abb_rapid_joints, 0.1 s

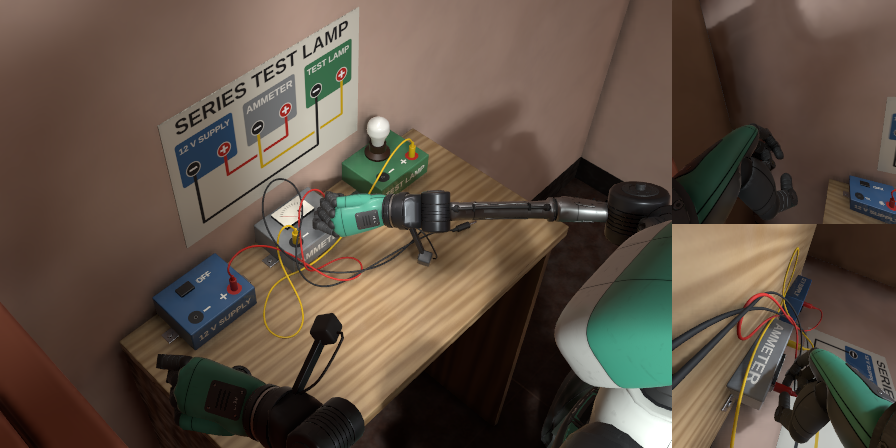R joints 64 42 -66 89 17 -20 -27, 710 -128 71, 92 -19 -34, 21 98 2, 0, tips 16 36 105, 18 57 108, 6 45 62, -10 44 56, -22 42 51. L joints 41 37 17 138 31 -104 54, 476 332 335, 63 -24 -74, -69 -60 -40, 11, tips 17 -28 106, 17 -66 108, 6 -43 74, -10 -40 66, -21 -39 59. Torso joints 220. Base. Camera 26 575 1153, 45 -48 -76, -74 -68 -1
T_ROB_R: MoveAbsJ [63.6,41.6,-66.0,88.9,17.1,-20.2,-27.3], vmax, fine, tool0;
T_ROB_R: g_MoveTo 0.0;
T_ROB_R: Set_thumb [16.1,36.3,105.4];
T_ROB_R: Set_index [18.4,57.1,107.8];
T_ROB_R: Set_middle [6.1,44.8,62.4];
T_ROB_R: Set_ring [-10.5,43.7,56.1];
T_ROB_R: Set_little [-22.2,42.4,51.0];
T_ROB_L: MoveAbsJ [41.3,37.2,17.0,137.8,30.8,-103.6,54.3], vmax, fine, tool0;
T_ROB_L: g_MoveTo 11.3;
T_ROB_L: Set_thumb [16.8,-28.2,106.2];
T_ROB_L: Set_index [17.4,-65.7,107.7];
T_ROB_L: Set_middle [6.5,-43.2,74.2];
T_ROB_L: Set_ring [-9.5,-40.4,65.5];
T_ROB_L: Set_little [-21.4,-39.4,59.5];
Set_torso [219.8];
Set_base [0.0,0.0,0.0];

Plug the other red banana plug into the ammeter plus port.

T_ROB_R: MoveAbsJ [63.5,41.3,-66.1,88.4,17.0,-19.9,-27.3], vmax, fine, tool0;
T_ROB_R: Set_thumb [21.3,58.1,90.5];
T_ROB_R: Set_index [23.4,36.1,92.8];
T_ROB_R: Set_middle [6.1,44.8,62.5];
T_ROB_R: Set_ring [-10.2,43.6,55.2];
T_ROB_R: Set_little [-21.7,42.4,51.1];
T_ROB_L: MoveAbsJ [41.5,37.2,16.8,137.6,30.7,-103.6,54.4], vmax, fine, tool0;
T_ROB_L: Set_thumb [16.3,-27.5,106.4];
T_ROB_L: Set_index [17.4,-65.9,107.4];
T_ROB_L: Set_middle [6.5,-43.5,73.9];
T_ROB_L: Set_little [-20.9,-39.4,58.8];
